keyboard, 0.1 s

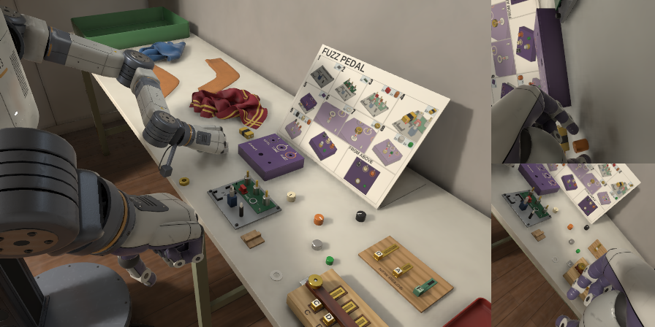R -97 364 281, 0 100 0, 63 0 78, 11, tips 15 29 124, 15 65 126, 6 44 74, -10 40 66, -21 39 60. L -78 612 894, 12 65 75, -99 -1 17, 15, tips 15 -26 125, 15 -68 126, 7 -43 73, -10 -40 65, -22 -39 59. Base. Camera 627, 1 60 80, 100 -1 0

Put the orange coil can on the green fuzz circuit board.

R> x1 L> r1 w1 k7 e2 j2 x1 middle -1 -1 1
